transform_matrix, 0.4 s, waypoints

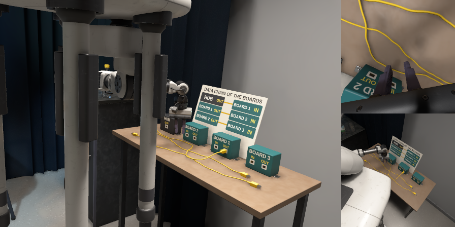R 732 55 73, 6 -2 -100, -36 93 -4, 25. Camera -561 -591 499, 85 47 -23, 49 -87 7
matrix: -0.932 -0.358 0.058 0.732 -0.360 0.933 -0.025 0.055 -0.045 -0.044 -0.998 0.073; gripper: 0.025

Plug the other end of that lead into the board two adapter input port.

matrix: -0.649 -0.755 0.094 0.793 -0.760 0.647 -0.056 0.206 -0.019 -0.108 -0.994 0.074
